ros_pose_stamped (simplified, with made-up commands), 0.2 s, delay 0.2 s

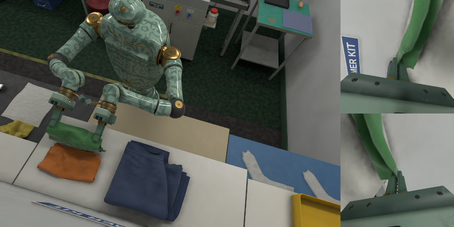R 660 -3 437, 94 20 -26, 26 6 96, 4. L 627 185 433, 94 20 -27, -27 -5 -96, 4. Base. Camera 756 507 1198, -45 -13 -89, -45 88 10
right_pose: {position: {x: 0.6600, y: -0.0032, z: 0.4367}, orientation: {x: 0.500, y: 0.618, z: 0.471, w: 0.382}}
right_gripper: {position: 0.0040}
left_pose: {position: {x: 0.6273, y: 0.1853, z: 0.4325}, orientation: {x: -0.618, y: 0.505, z: -0.378, w: 0.470}}
left_gripper: {position: 0.0037}
base: {forward: 0.0000, left: 0.0000, turn_left: 0.000}

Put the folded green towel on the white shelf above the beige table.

right_pose: {position: {x: 0.6609, y: -0.0029, z: 0.4177}, orientation: {x: 0.504, y: 0.622, z: 0.466, w: 0.378}}
right_gripper: {position: 0.0063}
left_pose: {position: {x: 0.6281, y: 0.1863, z: 0.4142}, orientation: {x: -0.622, y: 0.507, z: -0.376, w: 0.464}}
left_gripper: {position: 0.0055}
base: {forward: 0.0001, left: 0.0000, turn_left: 0.000}
